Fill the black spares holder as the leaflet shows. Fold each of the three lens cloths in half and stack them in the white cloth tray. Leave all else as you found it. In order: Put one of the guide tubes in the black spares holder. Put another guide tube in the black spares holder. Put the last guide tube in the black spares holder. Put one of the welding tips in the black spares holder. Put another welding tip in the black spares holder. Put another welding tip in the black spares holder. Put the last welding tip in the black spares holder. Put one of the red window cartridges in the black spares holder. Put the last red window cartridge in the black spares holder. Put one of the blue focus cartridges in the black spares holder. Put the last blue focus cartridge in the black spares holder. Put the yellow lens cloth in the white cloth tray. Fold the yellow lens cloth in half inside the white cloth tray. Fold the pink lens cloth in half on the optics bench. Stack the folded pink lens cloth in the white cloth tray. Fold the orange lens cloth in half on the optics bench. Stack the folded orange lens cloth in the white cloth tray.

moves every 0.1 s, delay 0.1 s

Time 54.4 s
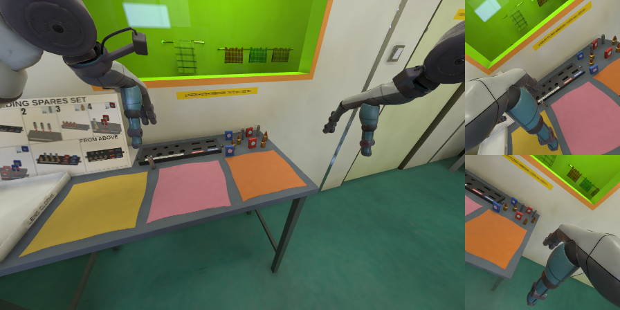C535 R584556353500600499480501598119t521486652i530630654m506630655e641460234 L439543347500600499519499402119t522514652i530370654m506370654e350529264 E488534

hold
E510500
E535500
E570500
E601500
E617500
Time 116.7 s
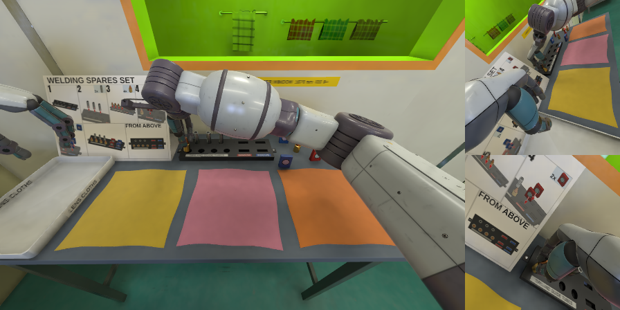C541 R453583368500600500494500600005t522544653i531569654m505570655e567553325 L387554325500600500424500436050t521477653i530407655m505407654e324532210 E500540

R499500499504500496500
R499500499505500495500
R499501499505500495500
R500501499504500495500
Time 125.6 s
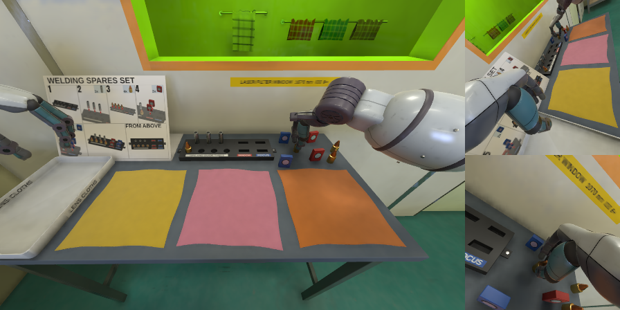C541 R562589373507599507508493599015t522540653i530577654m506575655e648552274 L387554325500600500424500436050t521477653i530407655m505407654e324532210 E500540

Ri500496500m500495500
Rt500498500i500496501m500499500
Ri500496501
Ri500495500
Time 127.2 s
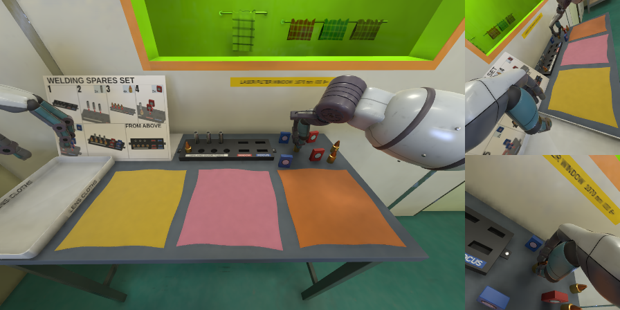C541 R562588373507599507508493599007t521541653i530568654m506570655e648551274 L387554325500600500424500436050t521477653i530407655m505407654e324532210 E500540

R499472500
R496467500t501511497i499494498m500494497
R484469499t501512497i499493498m500493497e491487515
R470475498t501512496i499493497e483489524
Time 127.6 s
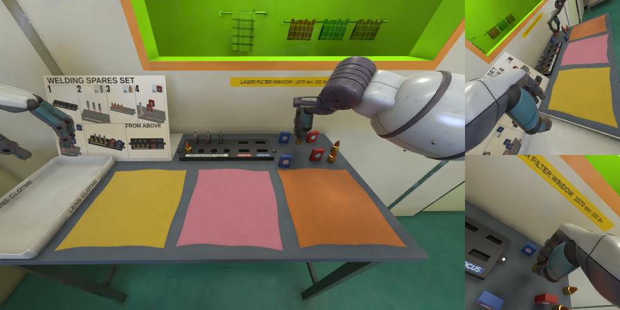C541 R561578373507599507508492599007t521542653i530568654m506570655e647548275 L387554325500600500424500436050t521477653i530407655m505407654e324532210 E500540

R457485497499498499500e477494530
R450494497e473498533
R448501497499498500500e470501533
R447500497500497500500e467501533
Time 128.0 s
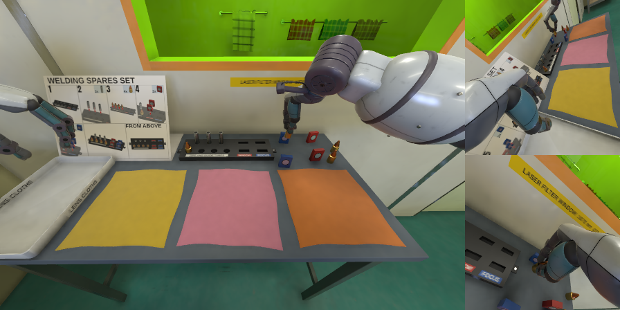C541 R547571372508599506506493600006t521542653i529568654m505569655e639545286 L387554325500600499424500436050t521477653i530407655m505407654e324532211 E500540

R447499497500497500500e466500532
R447500496500497500500e464500531
R448500497e462500530
R448500497500498500500e462499528
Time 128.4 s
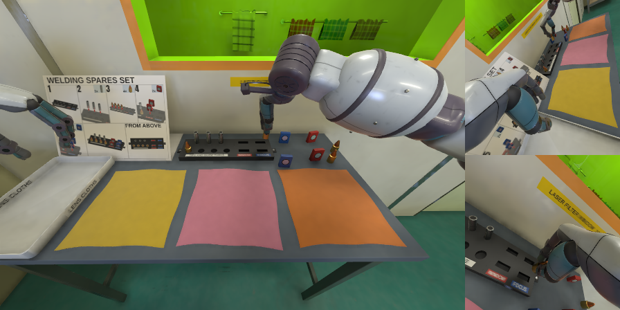C541 R525571371507600506503493600006t521542653i529568654m505569655e626545299 L387553325500600499424500436050t521477653i530407655m505407654e324532211 E500540

R447500497500497500500e460499527
R447499497500497500500e460498525
R447500496500497500500e458498524
R447500496e457498522
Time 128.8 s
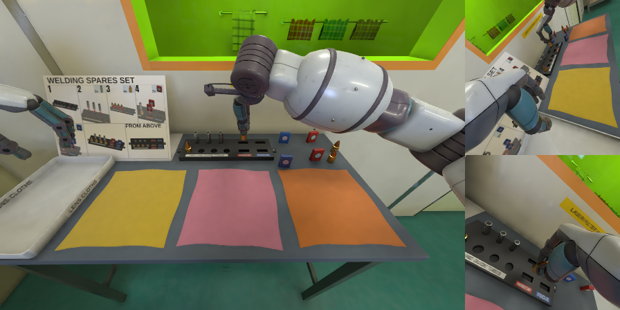C541 R504571370507600506499494600006t521542653i529568654m505569655e610545311 L387554325500600499424500436050t521477653i530407655m505407654e324532211 E500540

R448500497500498500500e456499520
R448499497501497501500e455498518
R449501496i500494498m501493496e457499516
R453503497500498500500e457499514
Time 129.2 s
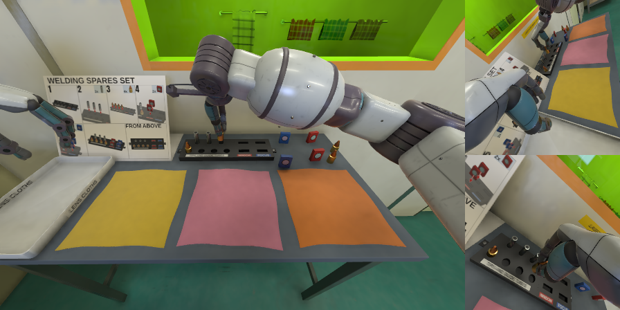C541 R483571369507600507496494600006t521542653i529568654m505569655e592544319 L387554325500600499424500436050t521477653i530407655m505407654e324532211 E500540

R462510498500499500500e466503509
R473518498e477508505
R486523499
R495523499
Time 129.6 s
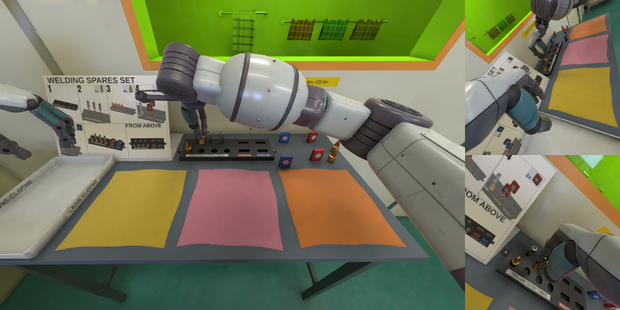C541 R467575368507599507495494600006t522542653i530568654m506570655e578545324 L387554325500600500424500436050t521477653i530407655m505407654e324532210 E500540

R500517500
R500511500
R500505500
hold
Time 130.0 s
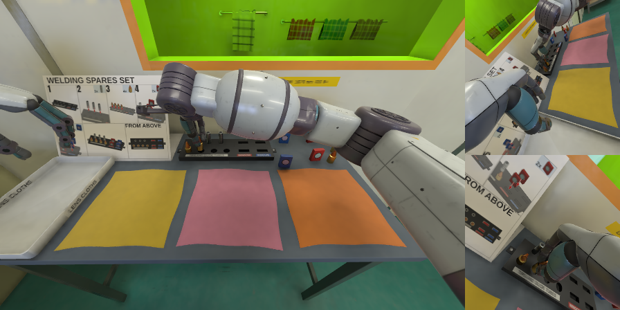C541 R466582368507600507494493600006t522542653i530568654m506570655e577550323 L387554325500600499424500436050t521477653i530407655m505407654e324532210 E500540

R501500500
hold
hold
Rt500512497m501491496
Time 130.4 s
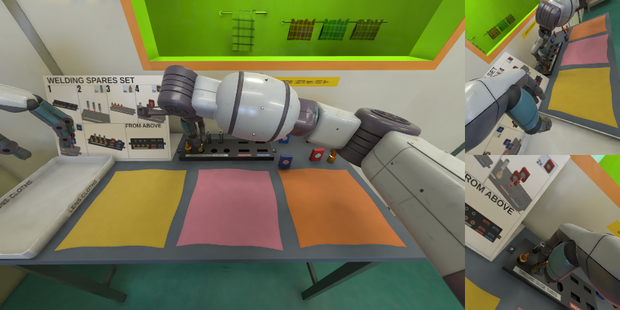C541 R466583368507600507494493600006t522542653i530568654m506570655e577550323 L387554325500600500424500436050t521477653i530407655m505407654e324532210 E500540

hold
R500500500500500499500
R499501500501500498500
R499502500502500497500
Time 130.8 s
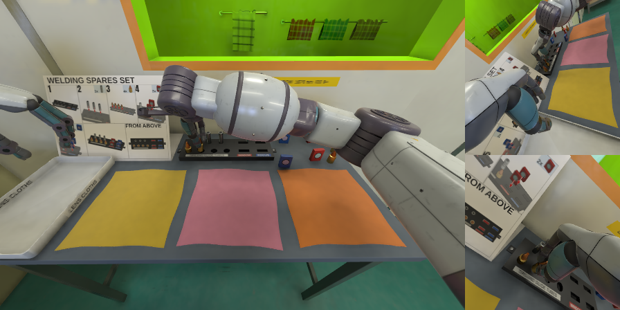C541 R466583368508599507494493600006t521542653i530568654m506570655e577550323 L387554325500600500424500436050t521477653i530407655m505407654e324532210 E500540

R499502500503500496500
R499501500
R499501500
R500503500
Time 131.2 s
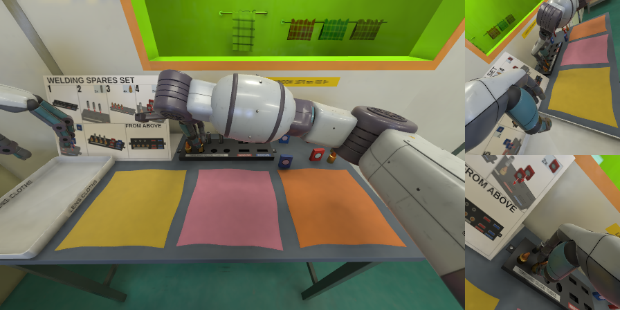C541 R466584368512599510494491599006t521542653i530568654m506570655e575549324 L387554325500600500424500436050t521477653i530407655m505407654e324532210 E500540

R500505500
R500505500
R500505500
R500505500
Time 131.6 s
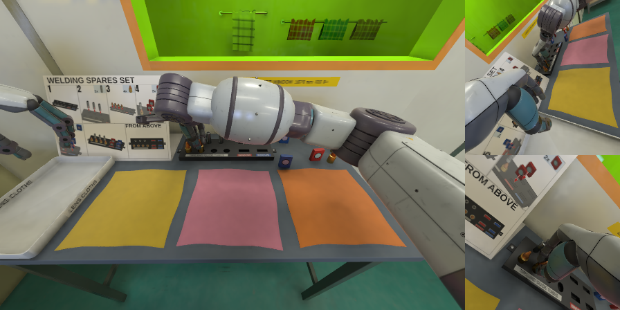C541 R466586368512599510494491599006t521542653i530568654m506570655e575550324 L387554325500600500424500436050t521477653i530407655m505407654e324532210 E500540

R500506500e501499500
R500506500
R500505500501500500500
R500504500i500495499m500491495
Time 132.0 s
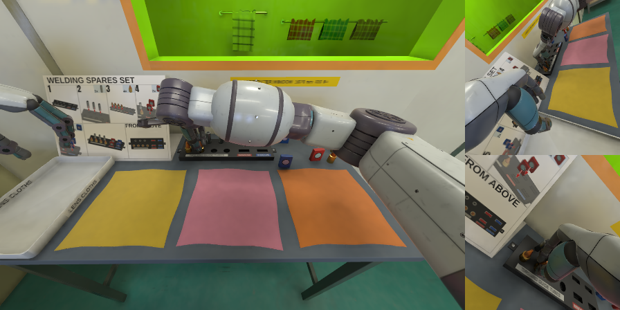C541 R466588368512599510494490599006t521542653i530568654m506570655e576550324 L387554325500600500424500436050t521477653i530407655m505407654e324532210 E500540

R500500500500500500500
hold
hold
hold
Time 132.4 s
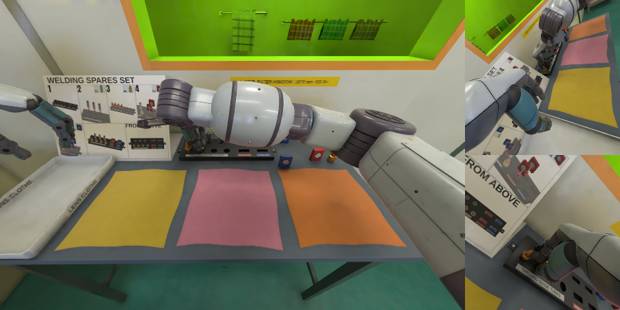C541 R466587368512599511494490599006t521542653i530568655m505569655e576550323 L387554325500600500424500436050t521477653i530407655m505407654e324532210 E500540

hold
hold
Rt500508498i500497499m501494497
Rt500502500i500499500m500499500
Rt500499500i500501500m500501500
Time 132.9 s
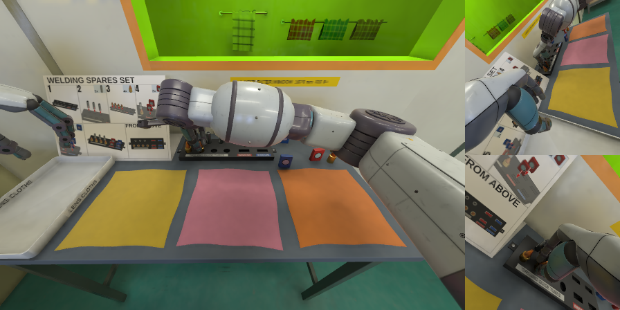C541 R466587368512599511494490599006t521542653i530568655m505569655e576550324 L387553325500600500424500436050t521477653i530407655m505407654e324532210 E500540

hold
Rt500499500i500501500m500501500
Rt500499500i500501500m500501500
Rt500496500i500504500m500504500
Rt500493499i500511499m500510499
Rt500493500m500508500
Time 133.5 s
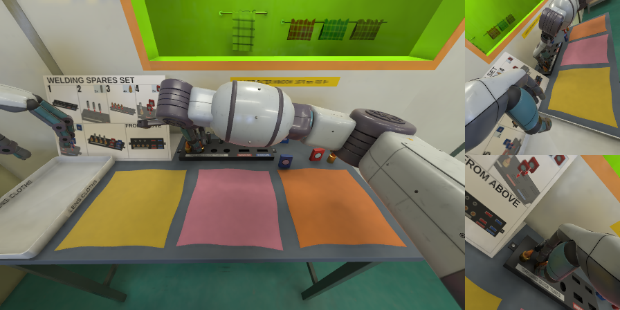C541 R466587368512599511494490599011t521539653i530571655m505572655e576550324 L387553325500600500424500436050t521477653i530407655m505407654e324532210 E500540

Rt500497500i499506500
Rt500501500i499501500m501500500
Rt500503500
Rt500503500i500499500
hold
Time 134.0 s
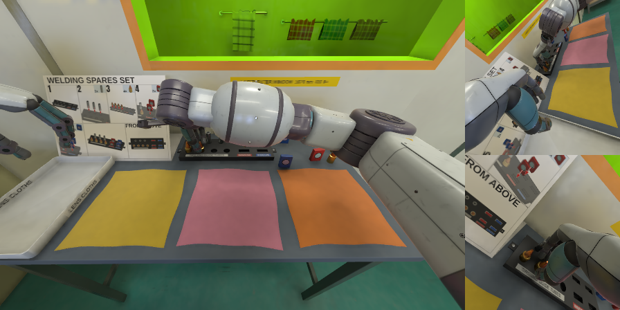C541 R466588368512599511494490599023t521535653i530579654m506579655e576550324 L387553325500600500424500436050t521477653i530407655m505407654e324532210 E500540

hold
R500496500t500499500i500502500m500502500
R500491499t500496500i500505500m500505500
R500484499
R500478500t500497500
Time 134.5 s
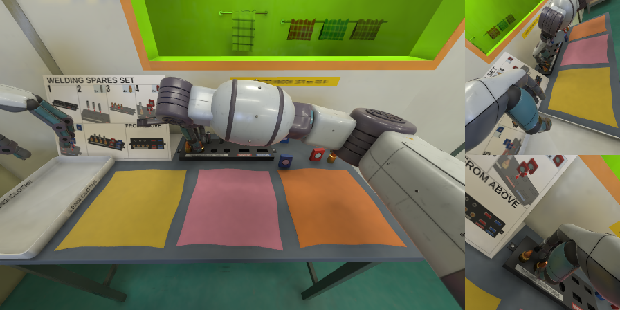C541 R466585368512599511494490599027t521534653i530582654m506582654e576549324 L387553325500600500424500436050t521477653i530407655m505407654e324532210 E500540

R502470500e498482502
R506466499e503479501
R521470498e517484497
R538479497500501500500e532491492
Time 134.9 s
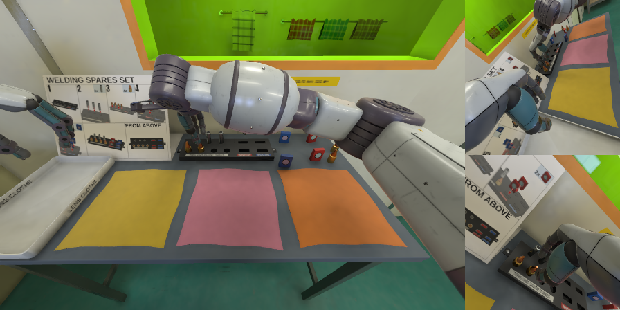C541 R467575368512599511494490599030t521533653i530584654m506584655e576543324 L387553324500600499424500436050t521477653i530407655m505407654e324532210 E500540

R552491497500502500500e545498487
R557496496500503500500e550501483
R558501495499504500500e549503481
R557500495499504500500e550503478
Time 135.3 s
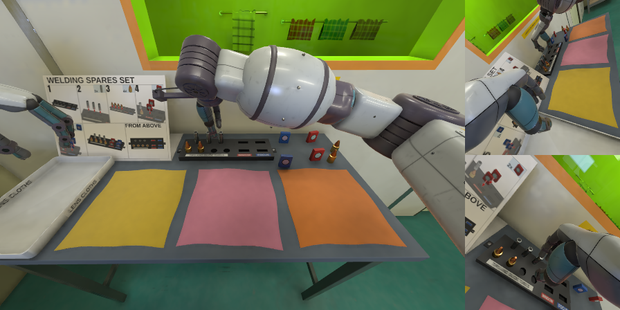C541 R485570367512599511496489599030t521533653i530584654m506584655e592542319 L387553325501600500424500436050t521477653i530407655m505407654e324532210 E500540

R557501495499504500500e548503476
R557499496500504500500e549501473
R558501495499504500500e547501471
R557500495499504500500e545501469
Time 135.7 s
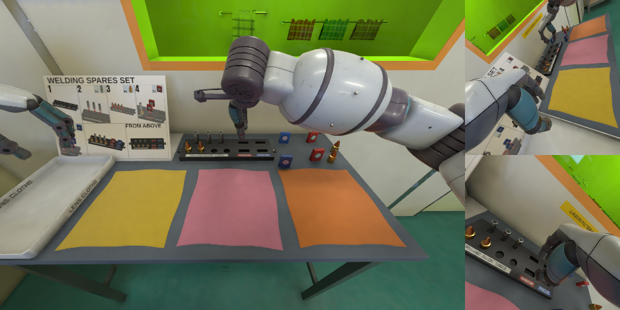C541 R508570364512599510502490599030t521533653i530584654m506584655e612543309 L387554325501600500424500436050t521477653i530407655m505407654e324532210 E500540

R557500496499504500500e544501467
R557500496500504500500e543500464
R558500495500504499500e542500462
R557499495500504500500e539499460
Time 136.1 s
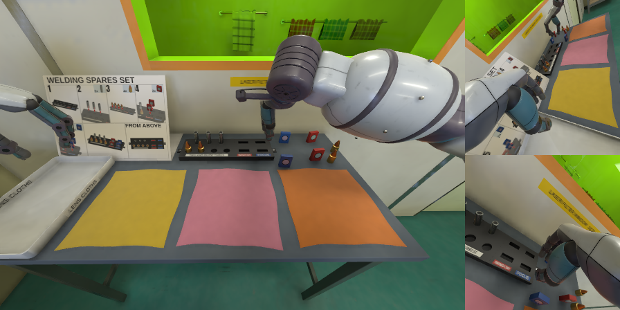C541 R531570362512599509507490599030t521533653i530584654m506584655e630544296 L387553325501600500424500436050t521477653i530407655m505407654e324532210 E500540

R557500495499504500500e537499459
R557500496499504500500e536498457
R558501495500504500500e533498455
R557500495500504500500e531497454
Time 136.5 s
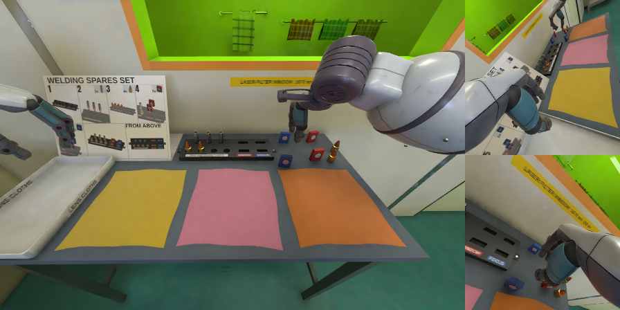C541 R554570360512599508512490599030t521533653i530584654m506584655e645543279 L387553325501600500424500436050t521477653i530407655m505407654e324532210 E500540

R557499495500504500500e528495454
R556501495500503500500
R552509496500502500500
R544519497
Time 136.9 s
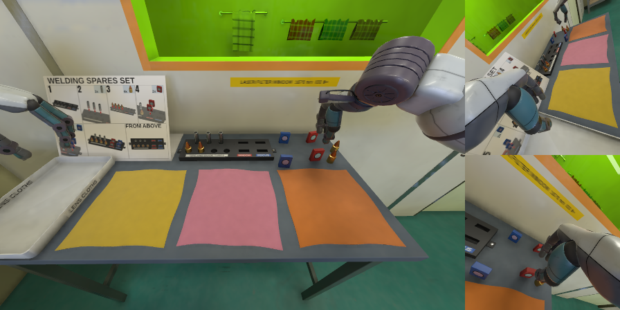C541 R577570358512599508517490598030t521533653i530584654m506584655e657542260 L387554325501600500424500436050t521477653i530407655m505407654e324532210 E500540

R527529498500501500500
R512534499
R501533500
R499527501
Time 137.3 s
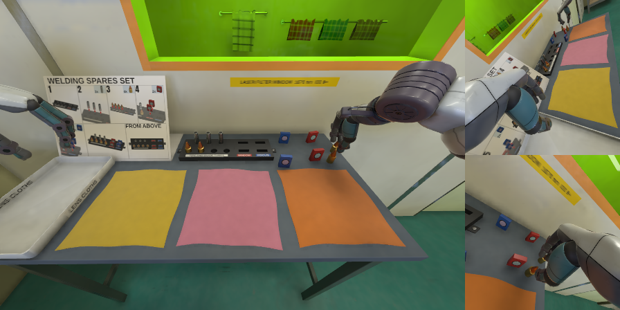C541 R589582357512599507518491598030t521533653i530584654m506584655e662545248 L387554325500600500424500436050t521477653i530407655m505407654e324532210 E500540

R499520500
R500513500
R500506500
hold
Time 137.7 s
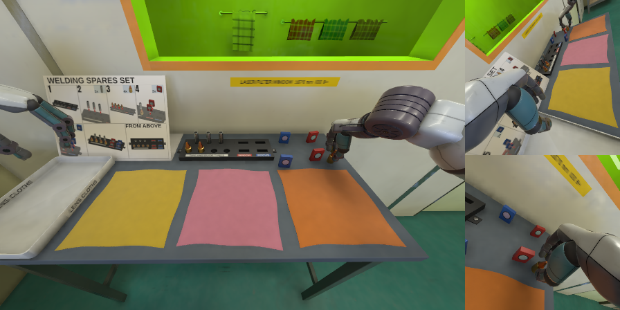C541 R589589357512599507519491598030t521533653i530584654m506584655e662547247 L387554325500600500424500436050t521477653i530407655m505407654e324532210 E500540

R500500500
Re500496500
hold
hold
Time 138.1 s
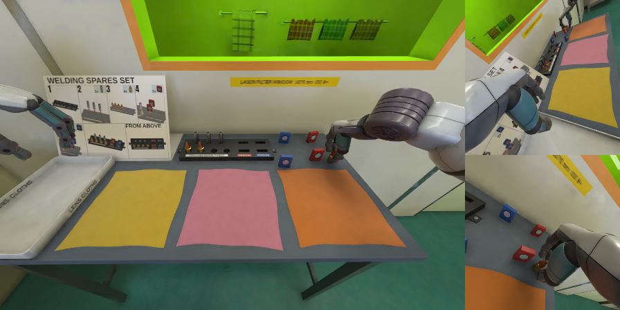C541 R589589357512599507519490598030t521533653i530584654m506584655e662546247 L387554325500600500424500436050t521477653i530407655m505407654e324532210 E500540

hold
Rt500504500i500497500m500496500
Rt500505500i500496500m500495500
Rt500505500i500496500m500495500
Rt500504500i500496500m500495500
